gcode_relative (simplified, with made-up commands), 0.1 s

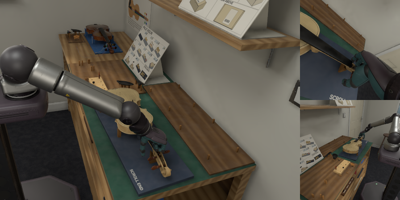R 503 -389 88, -2 0 -100, 100 -1 -2, 40, tips 15 8 125, 15 84 126, 6 43 74, -10 40 66, -21 39 59. Base. Camera 160 -1068 775, 36 78 -52, 92 -37 8

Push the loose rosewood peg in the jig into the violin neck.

G91 G1 X0.0 Y0.3 Z1.8 A0.0 B0.0 C0.0 S60.2
M100 (thumb) 0.0 -4.6 0.0
M100 (index) 0.8 5.7 -1.9
